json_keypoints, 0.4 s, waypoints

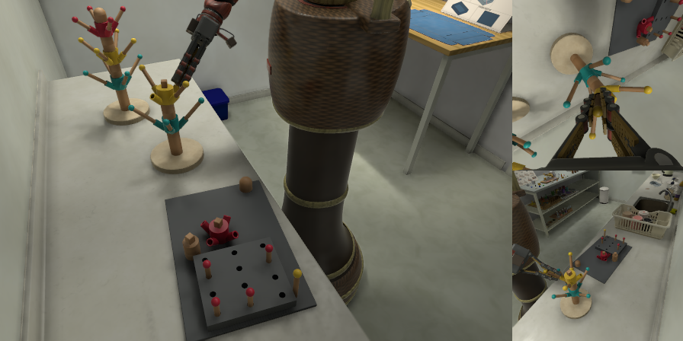R 462 50 244, 53 52 -66, -20 84 51, 10. Base. Camera 385 1003 697, -11 -75 -65, -99 15 -1
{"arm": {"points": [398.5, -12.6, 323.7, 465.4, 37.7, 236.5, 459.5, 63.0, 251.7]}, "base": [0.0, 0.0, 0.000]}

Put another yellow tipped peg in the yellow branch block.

{"arm": {"points": [403.0, -7.9, 331.2, 467.9, 31.1, 234.9, 459.3, 73.5, 258.9]}, "base": [0.0, 0.1, 0.000]}
